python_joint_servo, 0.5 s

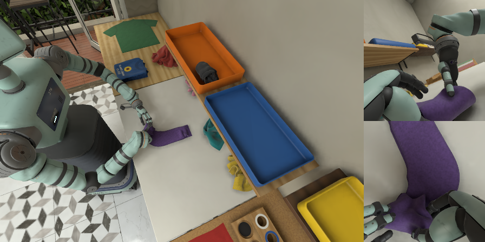R joints 30 12 -23 98 84 -118 138, 425 -8 816, -34 81 -47, 43 -32 -85, 7, tips 12 30 104, 18 49 105, 3 49 105. L joints 20 40 -43 105 106 -13 -42, 435 42 827, 19 -70 -68, -62 45 -64, 52, tips 12 -7 104, 18 -72 105, 3 -72 105. Torso joints 244. Base. Camera 586 -464 1696, 6 50 -86, 100 -10 1
right.servo_j([0.527, 0.212, -0.393, 1.713, 1.468, -2.064, 2.401])
right.gripper.move(0.007)
right.move_thumb(0.012, 0.030, 0.104)
right.move_index(0.018, 0.049, 0.105)
right.move_middle(0.003, 0.049, 0.105)
left.servo_j([0.354, 0.705, -0.744, 1.825, 1.849, -0.227, -0.734])
left.gripper.move(0.052)
left.move_thumb(0.012, -0.007, 0.104)
left.move_index(0.018, -0.072, 0.105)
left.move_middle(0.003, -0.072, 0.105)
torso.move(0.244)
base.move(0.000, 0.000, 0.000)

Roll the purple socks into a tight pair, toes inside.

right.gripper.move(0.006)
right.move_middle(0.003, 0.048, 0.105)
left.servo_j([0.284, 0.599, -0.656, 1.765, 1.937, -0.327, -0.893])
left.gripper.move(0.046)
left.move_thumb(0.012, -0.011, 0.104)
left.move_index(0.018, -0.069, 0.105)
left.move_middle(0.003, -0.070, 0.105)
